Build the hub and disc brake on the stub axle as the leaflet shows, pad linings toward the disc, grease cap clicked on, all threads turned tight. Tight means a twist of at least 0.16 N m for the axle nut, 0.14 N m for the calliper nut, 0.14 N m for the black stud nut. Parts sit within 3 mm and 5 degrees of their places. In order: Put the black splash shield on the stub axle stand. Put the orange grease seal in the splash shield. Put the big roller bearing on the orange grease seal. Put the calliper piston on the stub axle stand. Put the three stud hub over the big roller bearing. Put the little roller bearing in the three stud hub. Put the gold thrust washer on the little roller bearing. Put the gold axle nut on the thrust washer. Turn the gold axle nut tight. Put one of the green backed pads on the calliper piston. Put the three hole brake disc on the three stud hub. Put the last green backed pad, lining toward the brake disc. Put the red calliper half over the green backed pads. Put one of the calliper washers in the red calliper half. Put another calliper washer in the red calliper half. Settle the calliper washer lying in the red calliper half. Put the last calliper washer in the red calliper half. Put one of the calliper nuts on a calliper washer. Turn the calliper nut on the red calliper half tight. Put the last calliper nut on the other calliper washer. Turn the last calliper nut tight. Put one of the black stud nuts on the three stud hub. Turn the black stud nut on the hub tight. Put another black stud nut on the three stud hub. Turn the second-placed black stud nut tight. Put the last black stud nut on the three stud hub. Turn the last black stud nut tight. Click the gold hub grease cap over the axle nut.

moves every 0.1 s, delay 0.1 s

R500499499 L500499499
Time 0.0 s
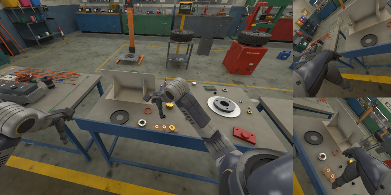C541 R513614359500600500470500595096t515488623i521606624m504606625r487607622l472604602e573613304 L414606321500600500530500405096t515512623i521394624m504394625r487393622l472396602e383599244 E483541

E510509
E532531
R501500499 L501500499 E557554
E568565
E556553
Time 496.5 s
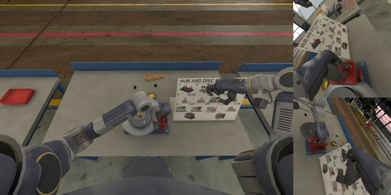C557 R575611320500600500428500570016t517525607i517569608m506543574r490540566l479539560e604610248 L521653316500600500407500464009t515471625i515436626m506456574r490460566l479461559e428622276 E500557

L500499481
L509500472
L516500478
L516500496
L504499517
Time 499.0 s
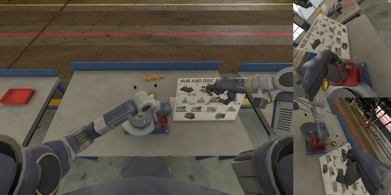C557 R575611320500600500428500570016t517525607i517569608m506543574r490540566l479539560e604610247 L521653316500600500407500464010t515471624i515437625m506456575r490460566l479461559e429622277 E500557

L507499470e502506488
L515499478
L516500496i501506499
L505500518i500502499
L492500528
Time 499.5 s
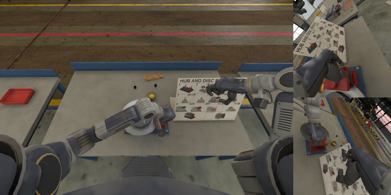C557 R575610320500600500428500570016t517525607i517569608m506543574r490540566l479539560e604610248 L525653310500600500407500464009t515470624i516436626m506456574r490460566l479461559e430623275 E500557

L482499519
L481499504t494494499
L494500480t498498499
L507499470t500499500
L515499478i500502500
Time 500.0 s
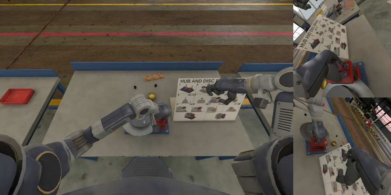C557 R576611320500600500428500570016t517525607i517569608m506543574r490540566l479539560e604610247 L521653312500600501407501464011t514470624i514431626m506456575r490460566l479461559e428624272 E500557

L515500495i501505499
L500499516i500501500
L486499527
L486499520
hold
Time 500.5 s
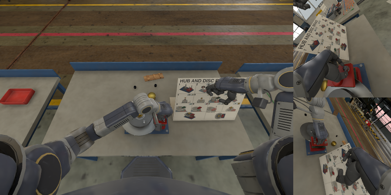C557 R575611320500600500428500570016t517525607i517569608m506543574r490540566l479539560e604610248 L521653316500600500407500464010t516471625i515436625m506456574r490460566l479461559e430623276 E500557

hold
hold
L499500498
hold
Lt500503500i500497500
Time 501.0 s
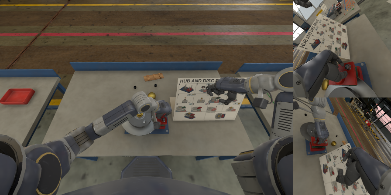C557 R575611320500600500428500570016t517525607i517569608m506543574r490540566l479539560e604610248 L521653316500600500407500464009t515470625i515436625m506456574r490460566l479461559e429622276 E500557

hold
hold
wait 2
L499499499
L500499498500497500500
L500499496500490500500
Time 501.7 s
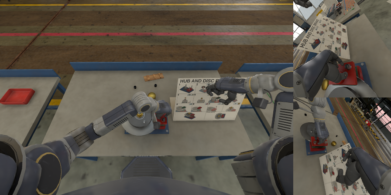C557 R575611320500600500428500570016t517525607i517569608m506543574r490540566l479539560e604610248 L521653316500600500407500464013t515473625i516433625m506456575r490460566l479461559e429623276 E500557

L501500493500480500500e507509484
L502500491500471500500e512511479
L502499491501470500500e515510481
L502499493501476500500
L501500496500485500500
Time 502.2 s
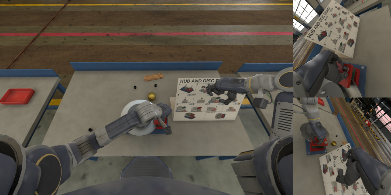C557 R575611320500600500428500570016t517525607i517569608m506543574r490540566l479539560e604610248 L522653313500600500427500432013t515473625i516433625m506456575r490460566l479461559e434627267 E500557

L499501498
L498501499500498500500
hold
hold
hold
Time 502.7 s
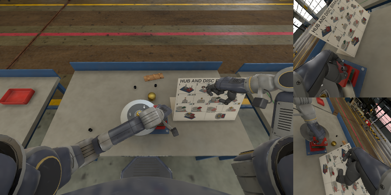C557 R575611320500600500428500570016t517525607i517569608m506543574r490540566l479539560e604610248 L522653312500600500437500422013t515473625i516433625m506456575r490460566l479461559e436628265 E500557

Lt500493500i500504500
hold
Lt500494500i500505500
Lt500495500i500505500
Lt500500499i500505500
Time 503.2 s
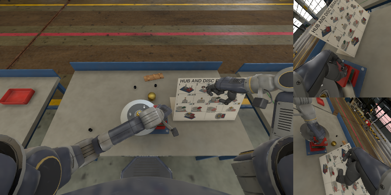C557 R575611320500600500428500570016t517525607i517569608m506543574r490540566l479539560e604610248 L523653312500600500437500422006t515468625i516437625m506456574r490460566l479461559e436628266 E500557

Lt501490497i501509497m500500499
Lt503471487i505527487m500500497r500499498l500500498
L499500499t506456475i509540475r500500497
Lt507453471i510542471m500500497r500500497l501500497
Li510542471m500500497r500500497
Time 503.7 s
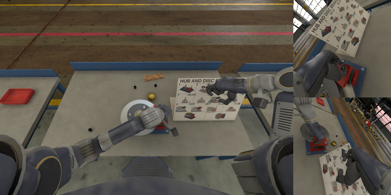C557 R575611320500600500428500570016t517525607i517569608m506543574r490540566l479539560e604610248 L523653312500600500437500422002t515465624i516440625m506456572r490460564l479461558e436628266 E500557

Lm500500497r500500497l501499498
Lm500500497r500500497l500500498
Lm500500497r500500497l500500498
L500499500500506500500
L500499500500516500500t507456472i510544471m500500497r500499497l500499498
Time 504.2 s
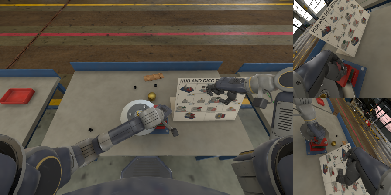C557 R575610320500600500428500570016t517525607i517569608m506543574r490540566l479539560e604610248 L523653312500600500437500423002t515464624i516439625m506455567r491460559l479460554e436628266 E500557

L500499500500523500500
L500499500500526499500m500500497l500499498
L500499499500527499500e486490520
L501499499500526500500m500500498r499499499l500499499
L501499499500526500500
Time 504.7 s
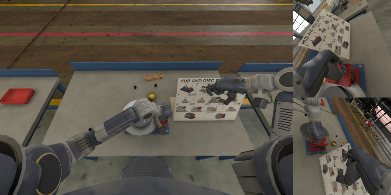C557 R576610320500600500428500570016t517525607i517569608m506543574r490540566l479539560e604610248 L522653312500600500412500452001t518464623i516439625m506455564r491459557l479459552e431625271 E500557

L501498498500527499500t502457473r499498499
L501498497500521499500
hold
L502498497500503500500
hold
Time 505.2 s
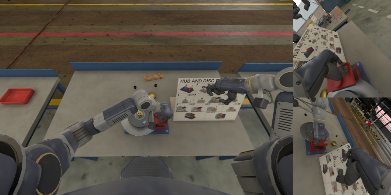C557 R576610320500600500428500570016t517525607i517569608m506543574r490540566l479539560e604610247 L522653312500600500401500487001t521463623i515439625m506455563r490457556l478458551e428620280 E500557

Lt499457473i510545470
hold
hold
L501499497500512499500
L501499497500521499500t498457474
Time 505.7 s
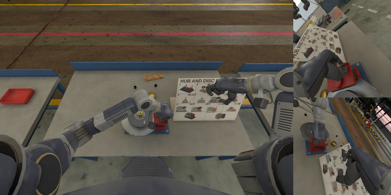C557 R576610320500600500428500570016t517525607i517569608m506543574r490540566l479539560e604610247 L522653312500600501401500489001t520463623i515439625m506455563r490457556l478458551e428619281 E500557

L502498497499515500500
L502498497499506500500
hold
hold
L502499497500511500500
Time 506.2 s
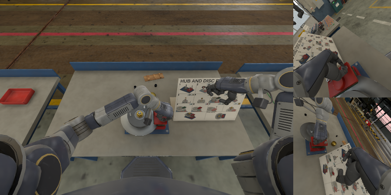C557 R576610320500600500428500570016t517525607i517569608m506543574r490540566l479539560e604610247 L522653312500600500400500506001t520463623i515439625m506455563r490457556l478458551e428616285 E500557

L502499497500520500500t498457474i510546469
L502498497500516500500
hold
Lt496457474
hold
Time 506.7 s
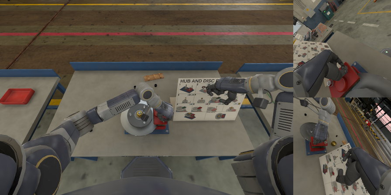C557 R576610320500600500428500570016t517525607i517569608m506543574r490540566l479539560e604610247 L522653312500600501403499525001t520463624i515439625m506455563r490457556l478458551e429613290 E500557

hold
hold
L501499497500512499500e504491511
L501499497500521499500t495457474i510546468
L501498496499516500500
L502498496499507500500t493459474i510548467
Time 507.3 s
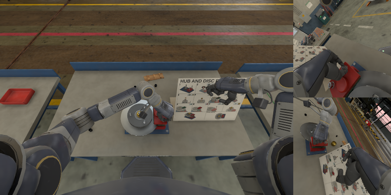C557 R576611320500600500428500570016t517525607i517569608m506543574r490540566l479539560e604610247 L522654313500600501408500538001t521462623i515438625m506455563r490457556l478458551e430611293 E500557

hold
hold
L499499498500500500500
hold
L500499498
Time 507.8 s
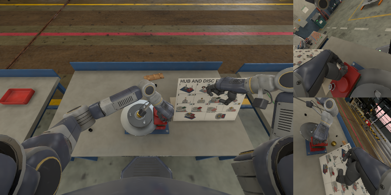C557 R576611320500600500428500570016t517525607i517569608m506543574r490540566l479539560e604610247 L522654313500600500409500542001t520462623i515437625m506455563r490457556l478458551e431610294 E500557

hold
L499499499500500500500t493460475i509549466
hold
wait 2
L500499499t495470484i507538480
L501499497500502500500t497491497i502512497
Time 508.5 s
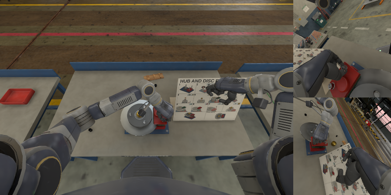C557 R575611320500600500428500570016t517525607i517569608m506543574r490540566l479539560e604610247 L522654313500600500409500541001t519461623i515436625m506455563r490457556l478458551e430610294 E500557

L502498496500503500500t500501500i500499500
Lt499501500i500497500
L501499497t499501499i500495500
Lt499502499i500495500m500500501
Lt497507499m500501505r500501502l500500503
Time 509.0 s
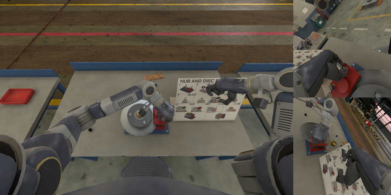C557 R576611320500600500428500570016t517525607i517569608m506543574r490540566l479539560e604610247 L523653312500600500410500544008t520468624i515433625m506455563r490457556l478458551e431610294 E500557

Lt496508500i500500501m500500506r500502506l500501504
Lt495507500m500500506r500501504l501503504
Lt498502501m500500506r501503504l501502504
Lr500502503l500500503
Lm500501503r500501503l500500503
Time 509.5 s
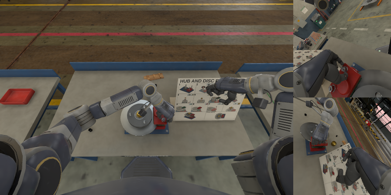C557 R575611320500600500428500570016t517525607i517569608m506543574r490540566l479539560e604610247 L523653312500600500410500544016t515475624i515432626m506456571r490460562l479461557e431610295 E500557

L499497499t500499500m500500502
L499492499r500500502
L499486499r500499502l501500501
L499482499
L499482499
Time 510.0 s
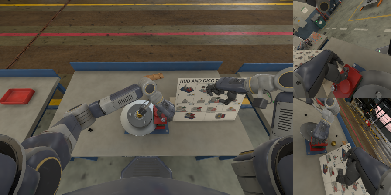C557 R575611320500600500428500570016t517525607i517569608m506543574r490540566l479539560e604610247 L523649312500600500410500544015t515474624i515432626m506456574r490460565l479461559e431609295 E500557

L499489498
L499496499
hold
hold
B500501499
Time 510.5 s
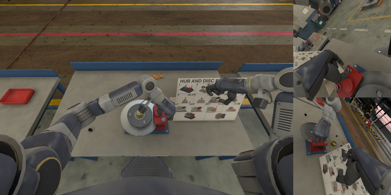C557 R575611320500600500428500570016t517525607i517569608m506543574r490540566l479539560e604610247 L523645312500600500410500544015t515474624i515432626m506456574r490460566l479461560e431608297 E500557

B498505493
B496512481
B493520468
B491528457
B489535448
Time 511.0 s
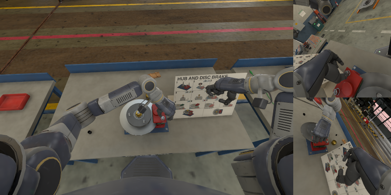C557 R575611320500600500428500570016t517525607i517569608m506543574r490540566l479539560e604610249 L522646312500600500410500544015t515474624i515432626m506456574r490460566l479461560e430608295 E500557

B488540439
B488545431
B487548426
B486549424
B486549424
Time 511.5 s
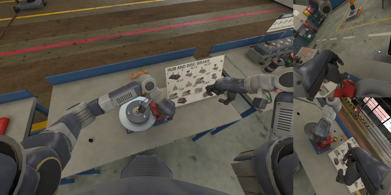C557 R575611320500600500428500570016t517525607i517569608m506543574r490540566l479539560e605610252 L522646312500600500410500544015t515474624i515432626m506456574r490460566l479461560e431608296 E500557

B487549426
B487547429
B488542435
B489537443
B491531452
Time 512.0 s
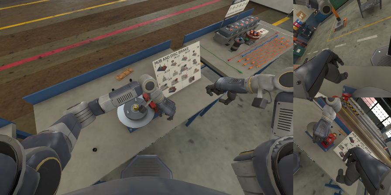C557 R576610320500600500428500570016t517525607i517569608m506543574r490540566l479539560e606610251 L523645312500600500410500544015t515474624i515432626m506456574r490460566l479461560e432608297 E500557

B492524462
B495516474
B497508487
L501500499
hold
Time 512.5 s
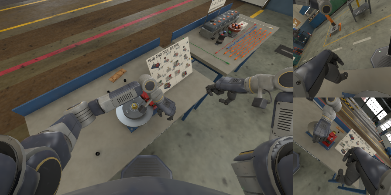C557 R576610320500600500428500570016t517525607i517569608m506543574r490540566l479539560e605610248 L523645312500600500410500544015t515474624i515432626m506456574r490460566l479461560e432608297 E500557

hold
hold
hold
hold
hold
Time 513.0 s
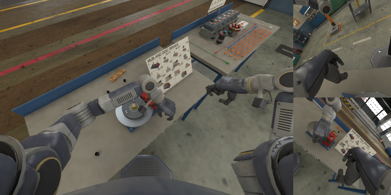C557 R575611320500600500428500570016t517525607i517569608m506543574r490540566l479539560e604610247 L523645312500600500410500544015t515474624i515432626m506456574r490460566l479461560e431608297 E500557

hold
L499499499500499500500
L497493500500496500500t500502500i500498499
L492487503500491500500
L479486513500484500500
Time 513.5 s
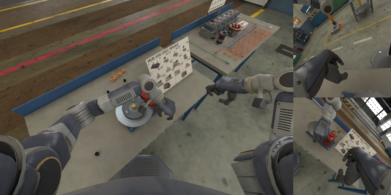C557 R575611320500600500428500570016t517525607i517569608m506543574r490540566l479539560e604610247 L522644312500600500408500540016t515475624i515431625m506456574r490460566l479461560e430608296 E500557

L465489523500478500500
L454496530500476500500
L448502534500476500500e470507475
L447506536500473500500
L447507536500470500500
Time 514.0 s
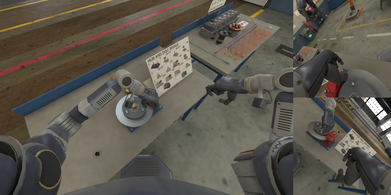C557 R575611320500600500428500570016t517525607i517569608m506543574r490540566l479539560e604610247 L500641327500600500400500499018t515476624i515430625m506456574r490460566l479461560e417611287 E500557

L448507535500469500500
L449506535500468501500
L450506535500468501500e492504482
L450507534501468501500e494503486
L449507534501468500500e496503490
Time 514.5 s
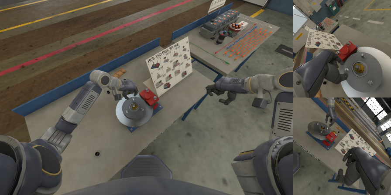C557 R576611320500600500428500570016t517525607i517569608m506543574r490540566l479539560e604610247 L473645347500600499418500442018t515476624i515430625m506456574r490460566l479461560e410616273 E500557

L449507535500468500500
L448507536500468501500
L448507536501469501500
L448509536501471500500
L449511535500473500500
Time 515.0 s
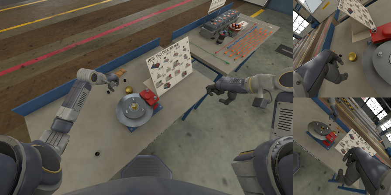C557 R576610320500600500428500570016t517525607i517569608m506543574r490540566l479539560e604610247 L444649366501600500465500406018t515476624i515430625m506456574r490460566l479461560e409616271 E500557

L457518530500477501500e499492514
L467524524501482501500e501494511
L477528516501489501500
L484530511
L491533506
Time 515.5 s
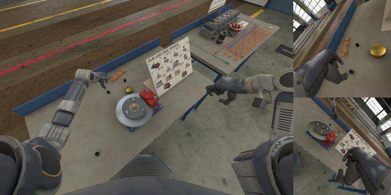C557 R576611320500600500428500570016t517525607i517569608m506543574r490540566l479539560e604610247 L425662380500600499498500400018t515476624i515430625m506456574r490460566l479461560e410614276 E500557

L495533503
L498529501
L499522500
L500512499
hold
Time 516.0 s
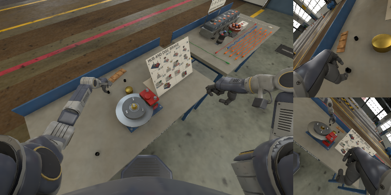C557 R576611320500600500428500570016t517525607i517569608m506543574r490540566l479539560e604610247 L423677381500600500497500400018t515476624i515430625m506456574r490460566l479461560e413614278 E500557

hold
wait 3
L501500499
hold
L501499499
hold
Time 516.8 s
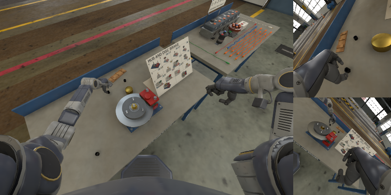C557 R576611320500600500428500570016t517525607i517569608m506543574r490540566l479539560e604610247 L423677381500600500497500400018t515476624i515430625m506456574r490460566l479461560e413615278 E500557

L500499499
L500500499
L499506499
L499512499
L500515499
L500514499
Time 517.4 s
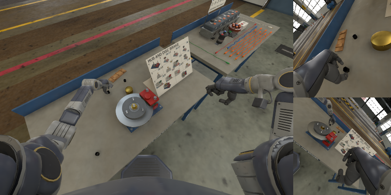C557 R576611320500600500428500570016t517525607i517569608m506543574r490540566l479539560e604610247 L423681382500600500497500400018t515476624i515430625m506456574r490460566l479461560e414615279 E500557

L499508498500501500500
L500502499
hold
L500499499
Lt500495500i500502500
Li500503500
Lt500495500
